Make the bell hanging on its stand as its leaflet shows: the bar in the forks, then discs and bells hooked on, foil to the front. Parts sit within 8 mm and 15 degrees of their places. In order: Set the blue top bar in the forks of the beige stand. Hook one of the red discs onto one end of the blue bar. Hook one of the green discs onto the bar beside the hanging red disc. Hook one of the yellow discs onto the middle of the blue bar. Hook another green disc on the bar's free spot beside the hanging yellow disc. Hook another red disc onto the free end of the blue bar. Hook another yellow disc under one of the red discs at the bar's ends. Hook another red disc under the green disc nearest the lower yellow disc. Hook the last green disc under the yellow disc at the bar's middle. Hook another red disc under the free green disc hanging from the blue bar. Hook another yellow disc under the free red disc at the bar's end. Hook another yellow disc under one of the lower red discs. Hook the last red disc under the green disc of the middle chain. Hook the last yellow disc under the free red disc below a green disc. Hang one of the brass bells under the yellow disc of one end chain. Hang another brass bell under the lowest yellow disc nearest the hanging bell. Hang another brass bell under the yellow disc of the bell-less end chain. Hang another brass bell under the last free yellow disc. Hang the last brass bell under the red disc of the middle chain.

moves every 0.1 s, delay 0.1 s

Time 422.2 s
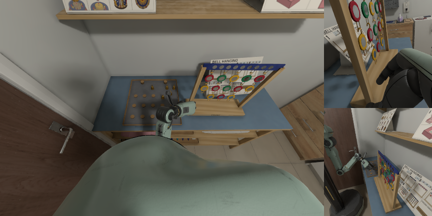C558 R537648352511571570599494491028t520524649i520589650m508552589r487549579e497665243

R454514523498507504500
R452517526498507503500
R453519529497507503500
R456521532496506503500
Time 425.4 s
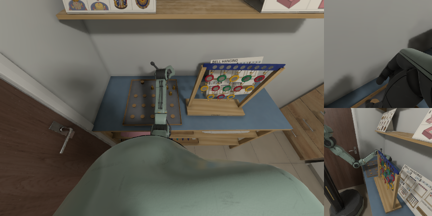C558 R506653428464581546573494568028t520524649i520589650m508552589r487549579e501645299

R522528513497485502500
R521530508498489502500
R518528504498493502500
R512523501498496502500
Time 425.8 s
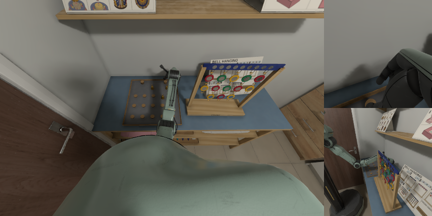C558 R514665431455582536562499578028t520524649i520589650m508552589r487549579e508642302

R507517500
R504510499
hold
hold
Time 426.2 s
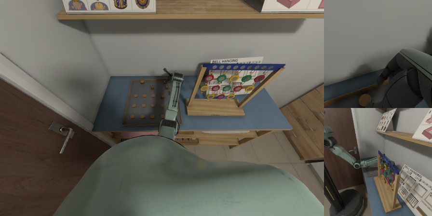C558 R516669431455581536562499579028t520524649i520589650m508552589r487549579e510642302

hold
R495494496500504500500
R489489491500508500500
R483486484499512499500
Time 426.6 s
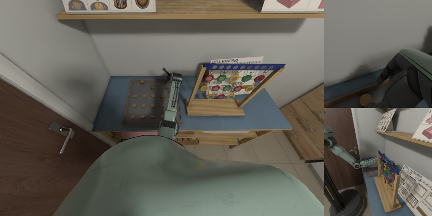C558 R514666429457581539566499575028t520524649i520589650m508552589r487549579e507644300

R479486478499515499500
R481488475500518499500
R484492473501519500500
R487496472501519501500
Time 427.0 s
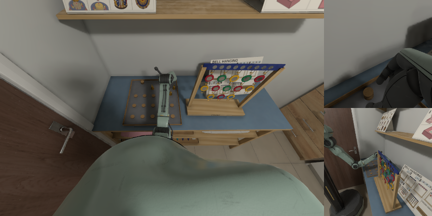C558 R507661419469581549583499555028t520524649i520589650m508552589r487549579e499650292

R489498472501518501500
R489499471501519501500
R490501470501519500500
R491500468500519500500
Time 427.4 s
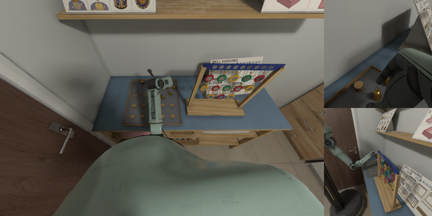C558 R503660406483580558596499529028t520524649i520589650m508552589r487549579e492654284

R491499466500519500500
R491500465501519500500
R492500465501519500500
R492501467501519500500
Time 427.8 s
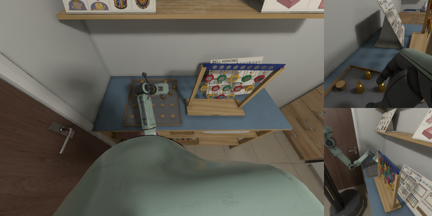C558 R500660391500578562600499501028t520524649i520589650m508552589r487549579e488657278

R493504471501519500500
R495507478501519500500
R496511484501518500500
R498514492501516500500
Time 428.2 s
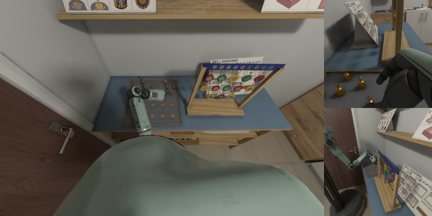C558 R498662381518576562596499473028t520524649i520589650m508552589r487549579e484657277

R499515498501514500500
R501515502501510500500
R502513504501506500500
R501508503500503501500
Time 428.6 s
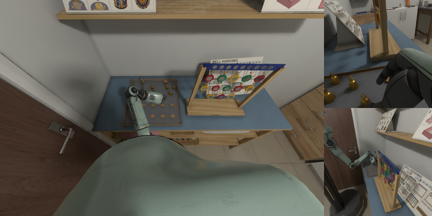C558 R499669381528575560591500458028t520524649i520589650m508552589r487549579e482655280

hold
hold
hold
R505511506500497500500t500503500i500496500
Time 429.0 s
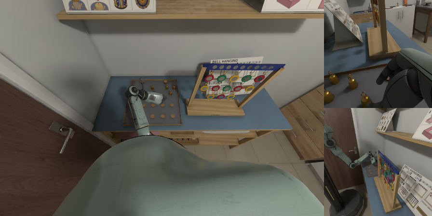C558 R499669382528575560591500458028t520524649i520589650m508552589r487549579e482655280

R509522512499494499500t500505500i500495500
R508524513i500495500
R505520512500498500500t499504500i500495500
R503514509t500504500i501495500
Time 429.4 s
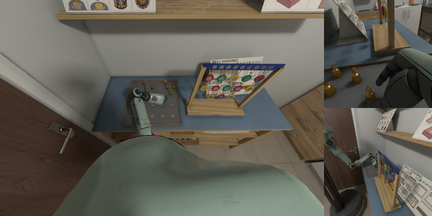C558 R502679387525576561593499463021t520529649i520584650m508552589r487549579e484655280

R502508504i501495500
R501503502t500504500i500495500
Rt500504500i500495500
Rt500504500i500495500
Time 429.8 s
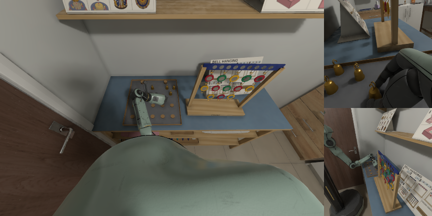C558 R503681388525575561593499463013t520533649i521578650m508552589r487549579e484655281

Rt500504500i501494500
Rt500504500i501494500
Rt500501500i500498500
R500498500t500505498i500495498m500500499r500500499
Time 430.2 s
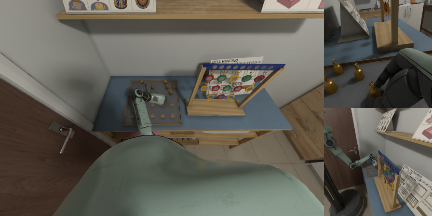C558 R502681388525575561593499463010t520535649i521575651m508552590r487549579e484655281

R500490500t501509497i501491497m500500496r500500496
R501481497t501512496i502489496
R510477486500498501500t501511497m500500496r500500496
R521478475500495501500t501511498m500500496r500500497
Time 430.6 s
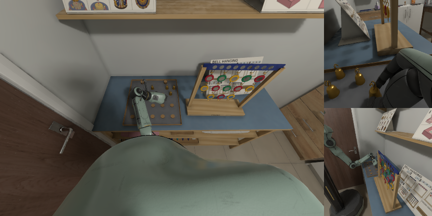C558 R504674386523576561593500464008t520536648i522574650m508552586r487549575e485656279

R528480467499494501500r500500497
R531482464499494501500m500500496r500501497
R532484464499494500500
R533485464499494500500m500500496r500501497
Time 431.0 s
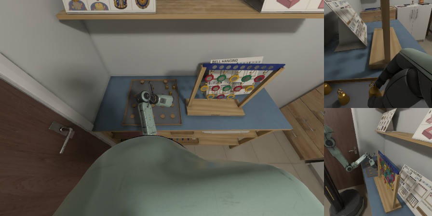C558 R517666371516577562597501474008t520536649i522573650m508552581r487550572e492661264

R534485465500494500500
R536484467500494500500m500500497r500501497
R538484470500494500500m500501497
R540484473500493500500
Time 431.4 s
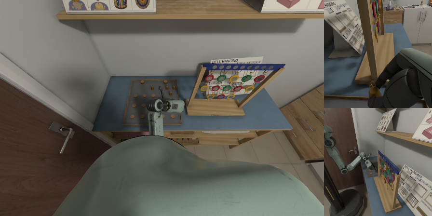C558 R533659356508577563599502484008t520536649i522574650m508553577r487551568e497664250

R541485478500494499500m500501498r500501499
R542486483500494499500
R543487490500494499500
R544488495500494499500
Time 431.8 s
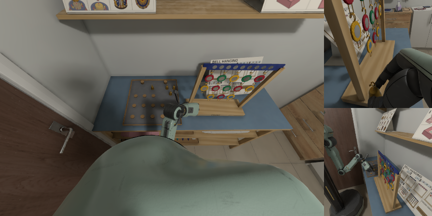C558 R551652349501578563600502495009t520536649i522574650m508554576r486552568e500664247

R544488502501493499500
R543487509501492498500
R534487516501492498500
R520488522502493499500t502512497
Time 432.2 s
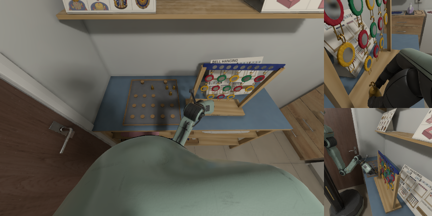C558 R568647352494577564600501508009t520536649i522574650m508554576r486552568e507663255

R508492523501494500500
R500495519501496500500
R497497511
R498499504
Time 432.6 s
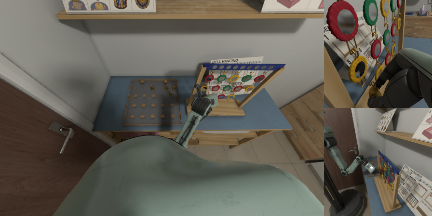C558 R570644359490576564599501514009t520536649i522574650m508554576r486552568e511661261

hold
R500500500500500500500
hold
R500500503500500501500
R501499507499499502500
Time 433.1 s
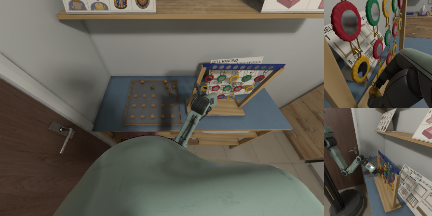C558 R570644360490576564599501514009t520536649i522574650m508554576r486552568e512661262

R501499509499499502500
R501500508
R500501506
R500501504
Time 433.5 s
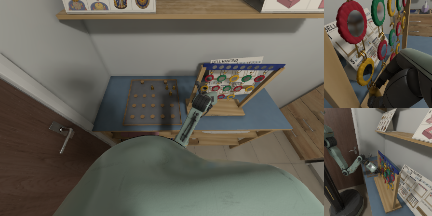C558 R570644363488576564599503515009t520536649i522574650m508554576r486552568e513660265

R500502502
R500505501
R500506500
R500505500
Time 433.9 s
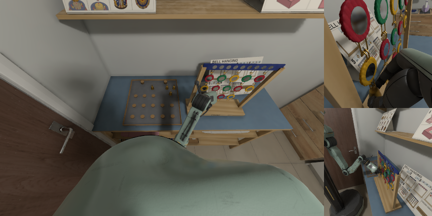C558 R570646364488576563599503515009t520536649i522574650m508554576r486552568e513660264

R500503499
hold
hold
Rt502511497i501491498
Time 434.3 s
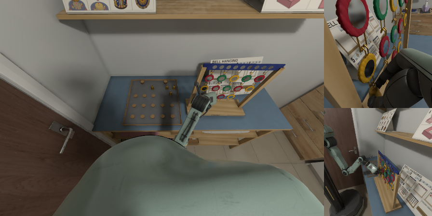C558 R570647364488576564599503515009t520536649i522574650m508554576r486552568e512660264

Rt501505499i500496499
Rt500499500i500500499
Ri500500499
hold
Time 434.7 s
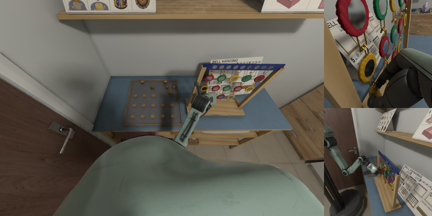C558 R570647364488576564599503515010t520535649i521575650m508554576r486552568e512660264

Rt500499500i500501500
Rt500498500i500502501
Rt500495500i500506501m500500501r500499501
Rt500492500i499509500m500499506r500498506
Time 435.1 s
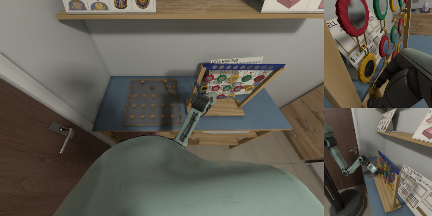C558 R570647364488576564599503515013t520533649i521577650m508554576r486552568e512660264

Rt499491500i498511500m500499507
Rm500500507r500499507
Rm500500507r500499506
Rm500500506r500499505
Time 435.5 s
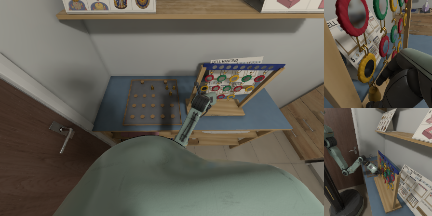C558 R570647364488576564599503515027t519524649i520588650m508553583r487549575e512660264

Rm500499504r500499504
Rm500500503
hold
R500500499
R501500494
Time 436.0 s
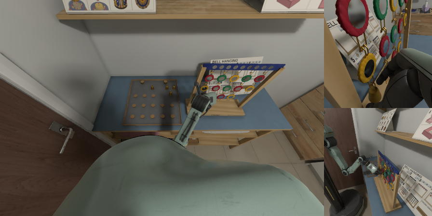C558 R570647364488576564599503515028t519524649i519589650m508552589r487548580e512660264

R502500485
R494501479497499497500
R479502477492496493500
R467502479489494490500
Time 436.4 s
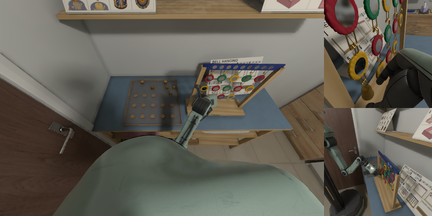C558 R568648357490579561599500516028t519524649i519589650m508552589r487548580e509662258

R461502481487494489500
R460501485486493489500
R460501490486492489500
R462501496486492489500
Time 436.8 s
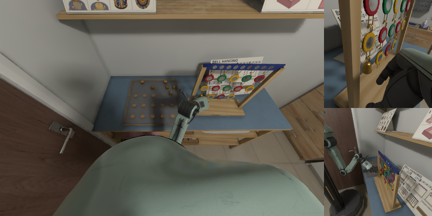C558 R552649348499590544596488527028t519524649i519589650m508552589r487548580e502663254

R463502501486492489500
R465503507487491489500
R467504513487491489500
R470504518487491489500
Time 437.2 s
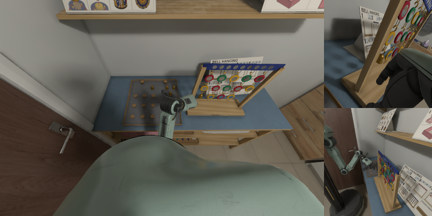C558 R535650350514596524587477543028t519524649i519589650m508552589r487548580e499663258

R472505523487491489500
R474506528488491490500
R476506531488490490500
R478505533488490490500
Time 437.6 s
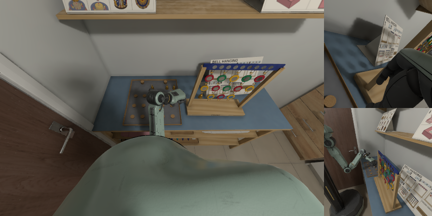C558 R526652359526596510577473557028t519524649i519589650m508552589r487548580e494660268

R480504535488490490500
R481504538488490489500
R481504540488491489500
R483503542488491490500
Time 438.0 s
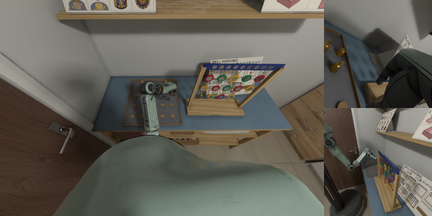C558 R517654374542591496563474573028t519524649i519589650m508552589r487548580e489655283

R485502543487491490500
R488502543488492490500
R491503542489492491500
R494504541489492491500
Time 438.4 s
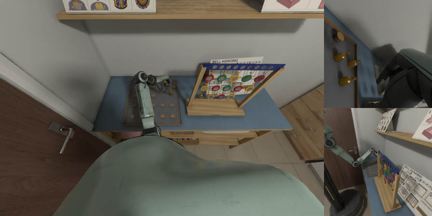C558 R512655393557581484550481584028t519524649i519589650m508552589r487548580e484644298

R498507538490493491500
R501509535491493491500
R504514531492492491500
R506517528492492492500
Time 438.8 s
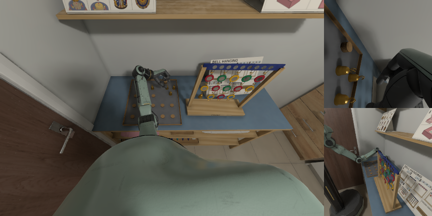C558 R512658410572566478537490592028t519524649i519589650m508552589r487548580e481634311

R509521525492492493500
R511525521493492494500
R511527514494493495500
R509522508496494497500
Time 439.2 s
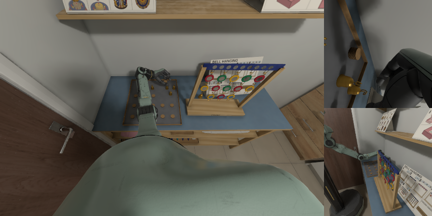C558 R516668419581555478527499596028t519524649i519589650m508552589r487548580e481626318

R506515504499496499500
R503508501
hold
hold
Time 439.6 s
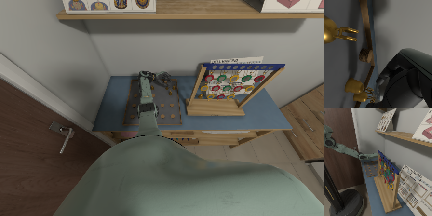C558 R518672420582554480524500597028t519524649i519589650m508552589r487548580e482626318

R510509499500501500500t500502500i500498500
R519517497t500506500i500494500
R520519496
R516516496500500501500t500505500i500494500
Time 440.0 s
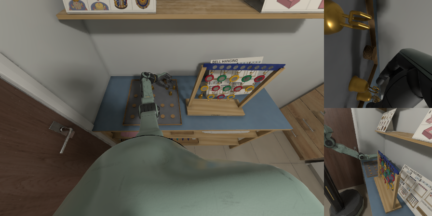C558 R523677420582554479525500597023t519527649i520586650m508552589r487548580e485626318

R511510497t500505500i501494500
R506506498t500504500i501494500
R502503499t500505500i501494500
Rt500505500i500494500
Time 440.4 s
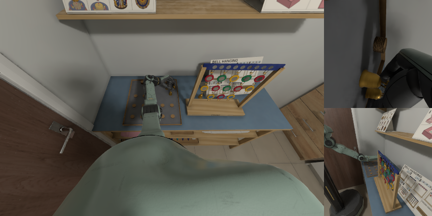C558 R527681419581554479525500597014t519532649i521579650m508552589r487548580e487628317

R500500500t500505500i500494500
Rt500505500i501494500
Rt501504499i501495499r500500499
Rt501508497i502492497m500500497r500500497
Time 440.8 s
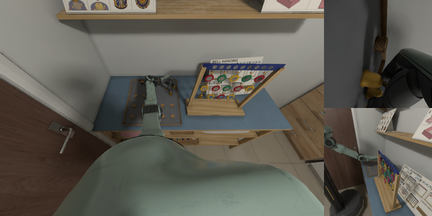C558 R527681419581554479525500597009t519535649i521575651m508552589r487548580e487628317

R500499500t501512496i502488495m500500496r500500496
R500489500
R499476500500500499500t501513497i501488497m500500496r500500496
R496464499499498498500m500500496
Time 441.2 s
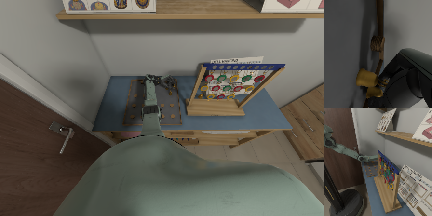C558 R527674418582554480524500597008t519536649i521574650m508553584r487548574e487629316

R492457497498496497500m500500496r500500497
R489458492498495498500t501512497m500500496r500501497
R488462488498494499500
R489468484498493499500m500500496r500501497
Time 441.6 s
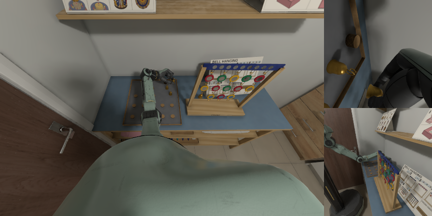C558 R523658416584552485516502599008t519537649i521574650m508553580r487549571e486635310

R490475481499492500500
R491481478499490501500m500500497r500501497
R491484475498490501500m500501498
R494489472498489501500
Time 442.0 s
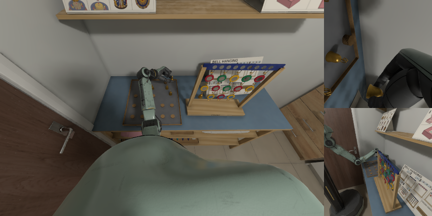C558 R518648407585553497501503600008t519537649i521574650m508553577r487550568e486644299

R496494469499487502500m500501499r500502499
R500498466499485503500
R503501463499484503500
R508504460499484503500
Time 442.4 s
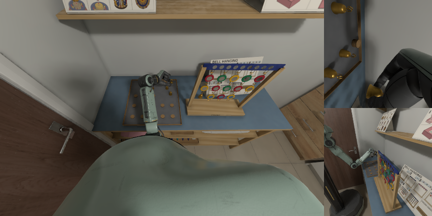C558 R518647393581556516478504597009t519537649i521574650m508554576r487552567e491655282

R512506457498483504500
R517507455498482504500
R521507455497483504500
R523507457497484503500
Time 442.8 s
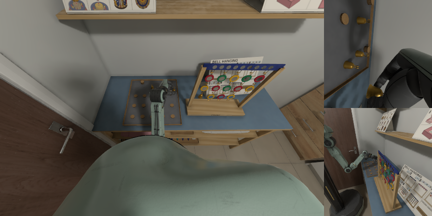C558 R524649374571561536452504588009t519537649i521574650m508554576r487552567e498662261

R524506462497485502500
R524506466497486502500
R524506470497486502500
R526506474497486501500
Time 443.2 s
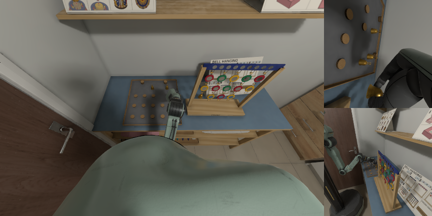C558 R533652359559564549433505574009t519537649i521574650m508554576r487552567e501664249

R527506477498486500500
R528507480499485500500
R530507483499484500500
R533508486500483501500
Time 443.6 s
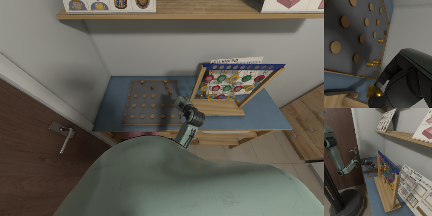C558 R545654350546564562417506555009t519537649i521574650m508554576r487552567e504664248

R536510490501483501500
R540512493502483502500
R542513496503482503500
R541513500503483503500
